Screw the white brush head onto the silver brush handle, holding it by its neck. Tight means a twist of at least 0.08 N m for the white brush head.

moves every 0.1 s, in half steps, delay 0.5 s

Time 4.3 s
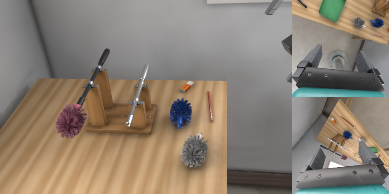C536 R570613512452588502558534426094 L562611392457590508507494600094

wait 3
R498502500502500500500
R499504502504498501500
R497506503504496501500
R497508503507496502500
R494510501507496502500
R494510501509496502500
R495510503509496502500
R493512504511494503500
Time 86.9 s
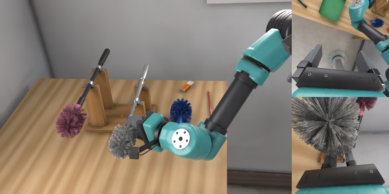C536 R472666447424520562478403504025 L563611392457590508507494600094

R499500496493500463500
R500502498494500477475
hold
R500502500503500503500
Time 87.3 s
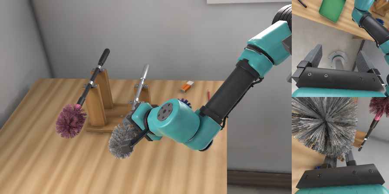C536 R472665448443557559436424512025 L562611392457590508506494600094

R500500500503500514500
R500500500504500526500
R502500500508502541500
R502502500512502555500
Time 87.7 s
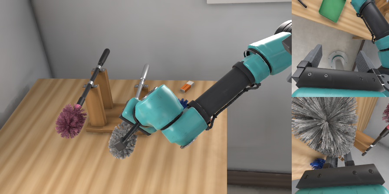C536 R471665448455570556423438515016 L562611392457590508507494600094

R502502500511500561500
R502502500511500561500
R502502500508500549500
R501502498504498534510
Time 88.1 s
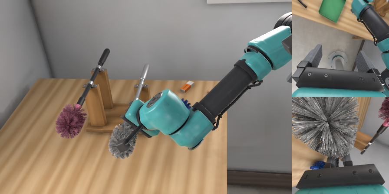C536 R472666448442557559437423512015 L562611392457590508507494600094

R501500498502498516500
R501500498500500498500
R500500502498502482500
R501498504494502467500
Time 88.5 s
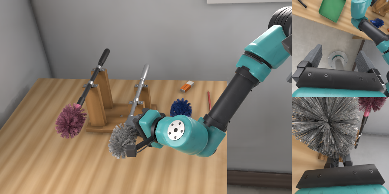C536 R472666447426525562472404505015 L562611392457590508507494600094

R499496504491500449500
R499494502488500437500
R500496498488500437500
R498498499488500443500
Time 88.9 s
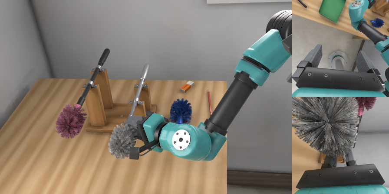C536 R472666447424521562477403504025 L562611392457590508506494600094

R499500496491500457500
R500500498495500472500
R500502500499500486500
R500502500
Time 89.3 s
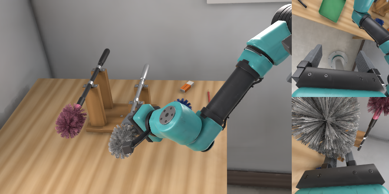C536 R472665448441554559439422511025 L563611392457590508507494600094

hold
R500498500
R500498500500500500475
hold
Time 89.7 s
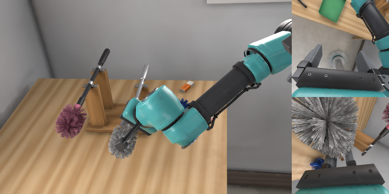C536 R471665448454569556423438514025 L562611392457590508507494600094

R500500500499500504500
R500500500501500512500
R500500500505500519500
R500500500507502535500
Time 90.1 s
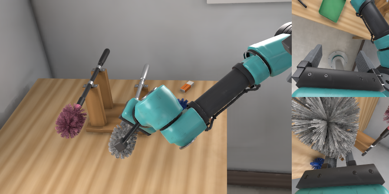C536 R472665448455570556422439514019 L562611392457590508507494600094

R500502500508502549500
R500502502511500559500
R500502502510500564500
R500502500508500556500
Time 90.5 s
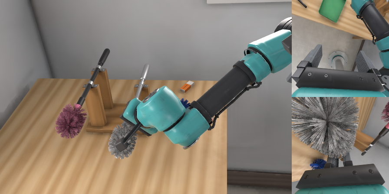C536 R472665448449565557428432513015 L563611392457590508507494600094

R500502500507500544510
R500500500504500524500
hold
R500500500497500488500
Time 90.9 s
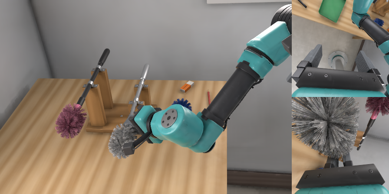C536 R472666447430538561457410507015 L562611392457590508507494600094

R500500502495500472500
R500496502493502454500
R500496502489502441500
R500496498488500437500
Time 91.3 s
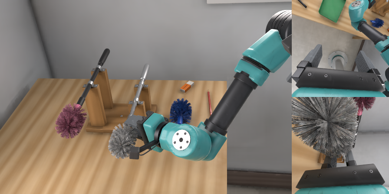C536 R472666447423516562482402503025 L563611392457590508507494600094

R498496499489500439500
R499500496490500451500
R499502496492500467476
R500502500496500483500
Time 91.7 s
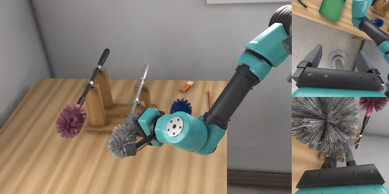C536 R472666448430537561458409507025 L562611392457590508507494600094

hold
R500498500503500505500
R500498500504500516500
R500500500505502530500
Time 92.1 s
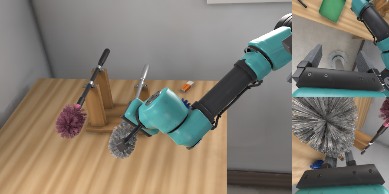C536 R472665448451566557426434514024 L563611392457590508506494600094

R502500500509502545500
R502502501510500555500
R502502501511500561500
R502502500511500559500
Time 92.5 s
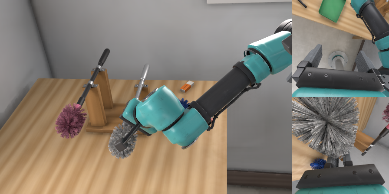C536 R471665448451566557426434513015 L562611392457590508507494600094

R502502500508500548500
R502500500503500530510
R502500500501500514500
R502500500499500496500
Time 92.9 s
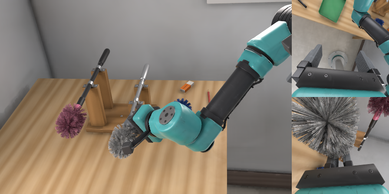C536 R472666447430537561459409507015 L562611392457590508507494600094

R500500502497500478500
R499496502494500460500
R499496502490502445500
R500496500489502439500
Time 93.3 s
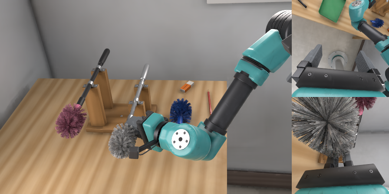C536 R472666447423516562483402503020 L563611392457590508507494600094

R500496498487500439500
R498498499488500445500
R499500496492500461500
R500502498496500474475
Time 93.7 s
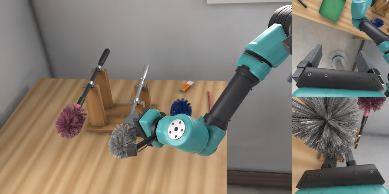C536 R472666448428533561462408506025 L562611392457590508507494600094

R500500500499500488500
R500500498500500500500
R500500500503500512500
R500500500504500524500
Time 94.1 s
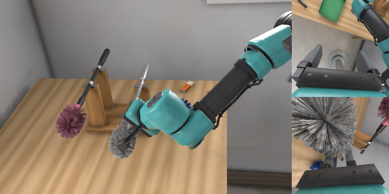C536 R471665448451566557426434514025 L562611392457590508506494600094

R500500502508500539500
R502502501509502553500
R502502501509502562500
R502502500510500564500
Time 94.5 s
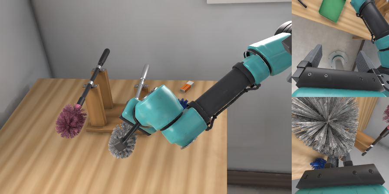C536 R471665448452567557425435513015 L562611392457590508507494600094

R502502500509500553500
R502502500505500538500
R502500500501500520500
hold
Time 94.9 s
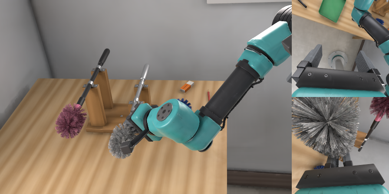C536 R472666448435546560449415509014 L562611392457590508507494600094

hold
R502500500500500500510
R502498500499500496500
R502498500496500484500
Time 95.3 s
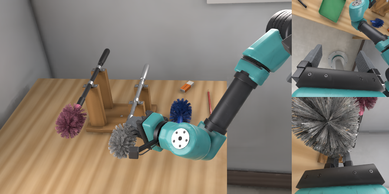C536 R472666447423516562482402503014 L562611392457590508507494600094

R500498500493502471500
R499498502490502453500
R499496502489500439500
R500494500488500437500
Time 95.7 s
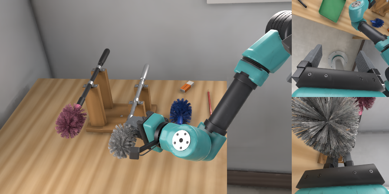C536 R472666447423516562482402503021 L563611392457590508507494600094

R498498499490500443500
R497500497491500455500
R500500498494500468476
R502500500498500484500
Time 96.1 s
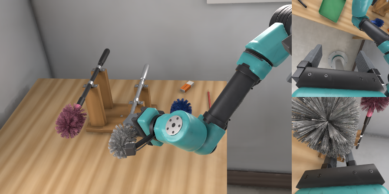C536 R472665448434545560450414509024 L562611392457590508507494600094

R500500498499500496500
R500500500502500508500
R500500500504500517500
R500500500506502533500
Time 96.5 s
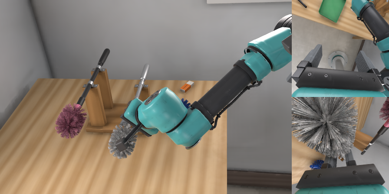C536 R471665448452567557426435514024 L563611392457590508506494600094

R500502500508500549500
R500502500511500559500
R500502500512500563500
R500502500510500557500
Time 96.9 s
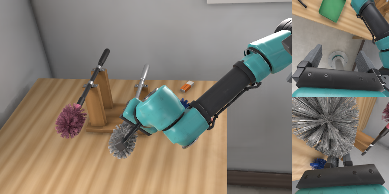C536 R472665448452567557425435513015 L562611392457590508507494600094

R500502498507498546510
R500500498503498528500
R500500498500500510500
R500500502498500492500
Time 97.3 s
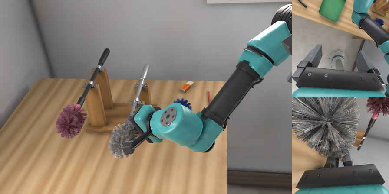C536 R472666448432540561455411508015 L562611392457590508507494600094

R500500502496500476500
R500496502494500458500
R500496502490500443500
R500496500488500437500
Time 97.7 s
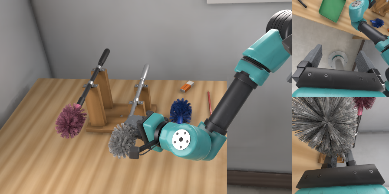C536 R472666447423516562482402503025 L563611392457590508506494600094

R498498499489500441500
R498498499489500449500
R499500496493500463500
R500500498496500476475
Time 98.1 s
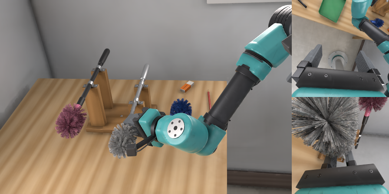C536 R472665448432541561455411508025 L562611392457590508507494600094

hold
R500500500501502504500
R500500500503502514500
R500500500505500528500
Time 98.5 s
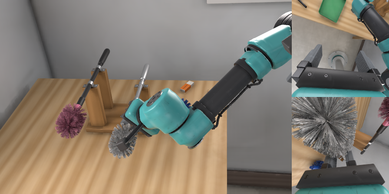C536 R471665448452567556425435514025 L563611392457590508507494600094

R500500502509500543500
R500502502510500555500
R500502502509500562500
R500502500509500562500
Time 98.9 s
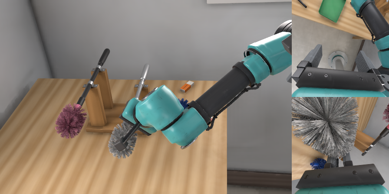C536 R472665448453568557424436514015 L563611392457590508507494600094

R500502500509500551500
R500502500507500535510
R500500500502500518500
R500500500498500500500
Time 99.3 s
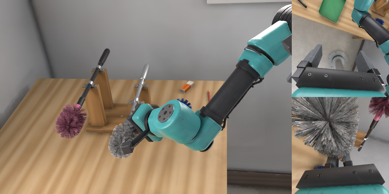C536 R472666448433544560451413509015 L562611392457590508507494600094

R502500501495500481500
R500498502493500465500
R499496502491502449500
R500496500490502436500
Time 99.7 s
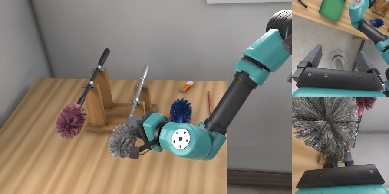C536 R472666447423515562483402503025 L562611392457590508507494600094

R500496498489500439500
R498498499488498445500
R499500496491498457500
R500500498495500470500
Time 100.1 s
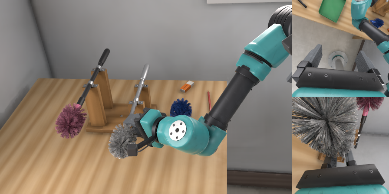C536 R472666448428532561465407507025 L562611392457590508507494600094

R500502500499500486500
hold
hold
hold
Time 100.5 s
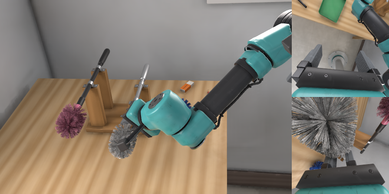C536 R471665448448564557429431513025 L563611392457590508507494600094

R500500500500502500475
R500500498500502502500
R500500498500500510500
R500500500503500522500
R500500500507500537500
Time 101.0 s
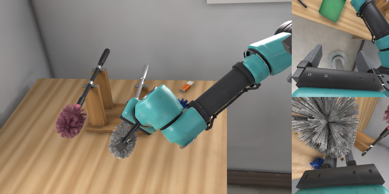C536 R471665448455569556423438514025 L562611392457590508507494600094

R502500500510500549500
R502502500510500557500
R502502500512500563500
R502502500510500555500
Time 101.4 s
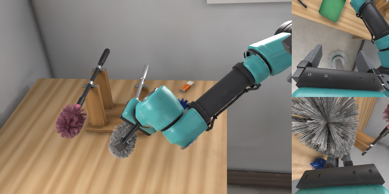C536 R472665448451566557426434514015 L562611392457590508507494600094

R502502500506498540510
R502500500503498522500
hold
R500500502497502488500
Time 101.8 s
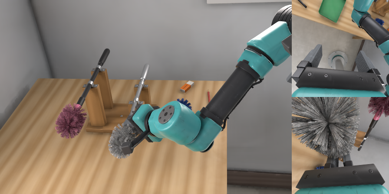C536 R472666448433543561452413508015 L562611392457590508507494600094

R500500502495502472500
R499496502493500454500
R499496502489500439500
R500496498487500437500
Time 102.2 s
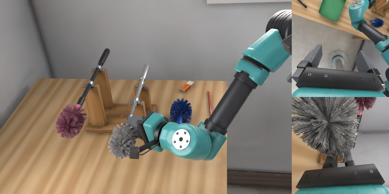C536 R472666447423516561482402503024 L563611392457590508507494600094

R499496496487500441500
R498500499490500453500
R499500496494500467475
R500500498497500480500
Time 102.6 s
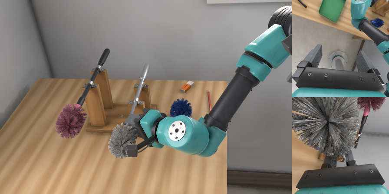C536 R472666448430537561458409507025 L562611392457590508507494600094

hold
R500500500501500506500
R500500500504500516500
R500500502505502530500
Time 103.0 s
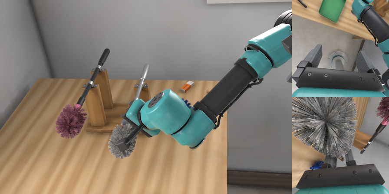C536 R472665448449564557429431513025 L563611392457590508506494600094

R500502502509500545500
R500502502510500557500
R500502502511500561500
R500502502509500560500
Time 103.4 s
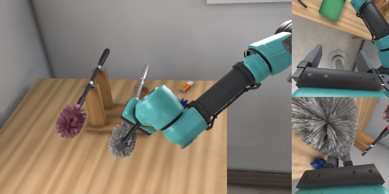C536 R472665448452567556425435514015 L562611392457590508507494600094

R500502500506500548500
R500502500504500532510
R500500500
R500500502499502496500
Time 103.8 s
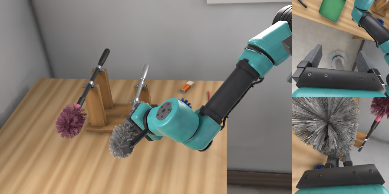C536 R472666447432542561453412508014 L562611392457590508507494600094

R500498502497500478500
R500498502493500463500
R500496502491502447500
R500496500488500437500
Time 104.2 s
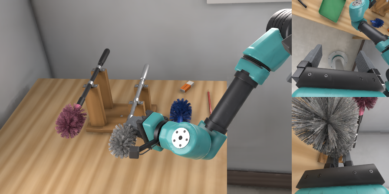C536 R472666447423517562481402503020 L562611392457590508507494600094

R498496499488500437500
R498498499489500447500
R499500494492500461500
R500500498496500474476
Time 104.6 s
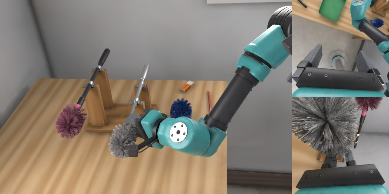C536 R472666448426529561468405506024 L563611392457590508507494600094

hold
R500500500500500500500
R500500500503500512500
R500500500506500523500
